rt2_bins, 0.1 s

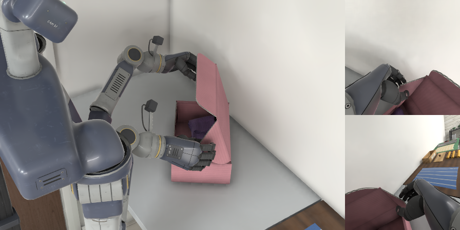R 456 -43 179, 83 27 -49, 35 -94 7, 21, tips 15 29 124, 21 65 125, 4 64 125, -12 66 121, -28 67 109. L 630 221 177, 49 -74 -46, -84 -54 -3, 19, tips 15 -30 125, 21 -63 126, 4 -64 125, -12 -64 122, -28 -67 109. Base. Camera -195 -910 1183, 41 65 -64, 85 -53 1

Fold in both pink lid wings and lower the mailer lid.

0 128 128 128 128 128 128 219 128 129 128 128 127 128 128 126 128 128 127 128 128 127 128 128 128 128 128 128 128 230 128 127 128 128 130 128 128 130 128 128 130 128 128 129 128 128 128 128
